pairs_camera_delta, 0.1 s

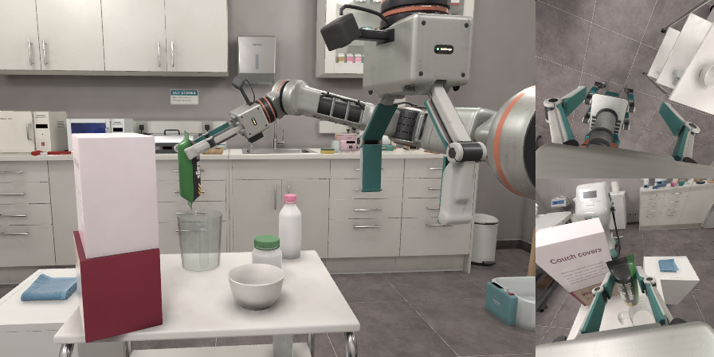R -173 -68 924, -87 48 -13, -27 -24 93, 46. L 142 28 417, 0 99 15, -22 -15 97, 144. Camera 376, 0 -99 -15

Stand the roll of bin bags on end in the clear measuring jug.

R: position x=+5 y=-7 z=+41 rotation rx=-3.8 ry=+9.1 rz=+0.0 grip=-7 | L: position x=+0 y=+0 z=+0
